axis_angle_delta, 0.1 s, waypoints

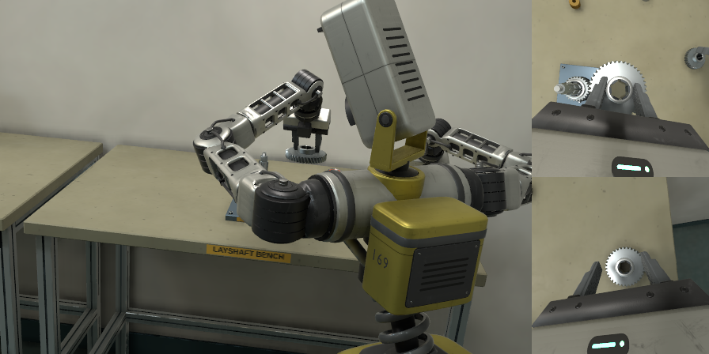R 511 -447 68, 45 -22 -87, -44 -90 0, 69. L 531 -85 195, 44 -32 -84, -59 -81 0, 44. Base. Camera -841 680 635, 85 -41 -32, -41 -91 8

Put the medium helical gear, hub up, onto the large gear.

right position: -0.1 0.1 -0.4; rotation: -0.13 -0.95 -0.29 0.5; gripper: 7.0
left position: 1.1 2.3 2.2; rotation: -0.02 -0.05 1.00 6.0; gripper: 3.4
base: 0.0 0.0 0.0
